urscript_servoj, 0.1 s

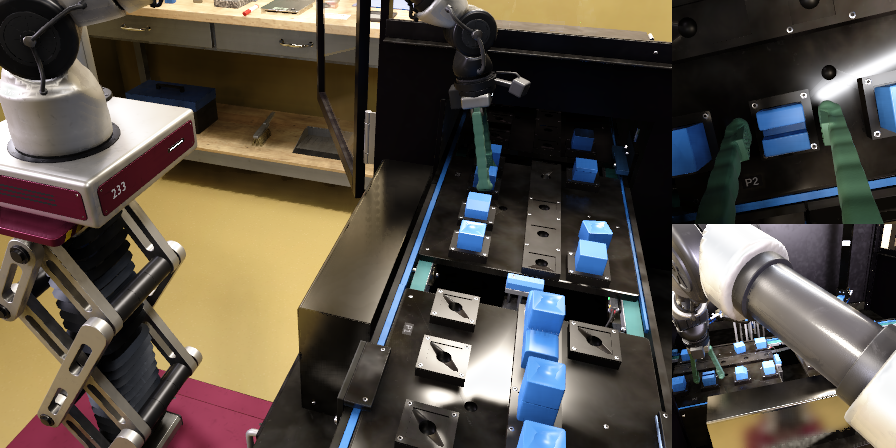R joints -36 62 -16 68 10 38 23, 688 304 205, 25 -1 -97, -1 -100 1, 62. Torso joints 331. Camera 714 -659 706, -26 79 -55, 95 31 0
servoj([-0.6274, 1.0849, -0.2832, 1.1794, 0.1762, 0.6703, 0.4007])
rq_move(91)
set_torso([0.331])

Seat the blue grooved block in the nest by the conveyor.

servoj([-0.6332, 1.0655, -0.2856, 1.1931, 0.1739, 0.6756, 0.4027])
